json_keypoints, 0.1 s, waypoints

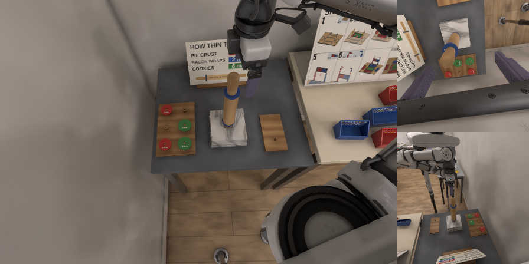R 591 -63 421, 0 0 -100, -97 26 0, 110. Camera 306 130 809, 42 -8 -90, -35 -93 -8
{"arm": {"points": [591.1, -62.9, 541.2, 653.7, -79.7, 421.2, 528.4, -46.5, 421.2]}}

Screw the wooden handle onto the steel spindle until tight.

{"done": true}
